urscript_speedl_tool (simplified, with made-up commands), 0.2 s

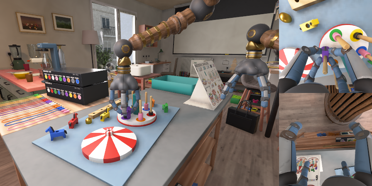R 517 216 682, 0 100 0, -100 0 -3, 195, tips 0 -110 179, 109 0 179, 0 109 179, -109 0 179. L -69 277 653, 0 100 0, -1 0 100, 32, tips 0 26 178, 25 -2 178, 1 -26 178, -25 0 178. Base. Camera 346, 0 28 96, 100 0 0

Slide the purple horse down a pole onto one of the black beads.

right: speedl(in_tool([0.000, 0.000, 0.000, 0.00, 0.00, 0.00]), a=5)
right: rq_move(0)
right: set_thumb([0.000, 0.000, 0.000])
right: set_index([0.000, 0.000, 0.000])
right: set_middle([0.000, 0.000, 0.000])
right: set_ring([0.000, 0.000, 0.000])
left: speedl(in_tool([0.000, -0.001, 0.028, 0.00, 0.00, 0.00]), a=5)
left: rq_move(234)
left: set_thumb([0.000, 0.000, 0.000])
left: set_index([0.000, 0.000, 0.000])
left: set_middle([0.000, 0.000, 0.000])
left: set_ring([0.000, 0.000, 0.000])
set_base([0.000, 0.000, 0.00])
